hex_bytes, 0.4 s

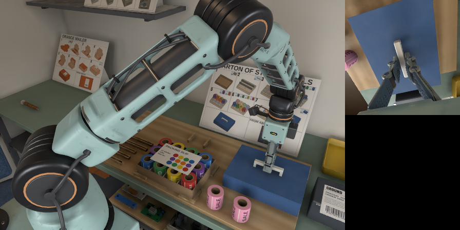R 294 571 603, 1 100 0, 53 0 85, 12. Base. Camera 664, -1 53 85, 100 3 0

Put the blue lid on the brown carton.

7FB7FF689800800800FFF800800800
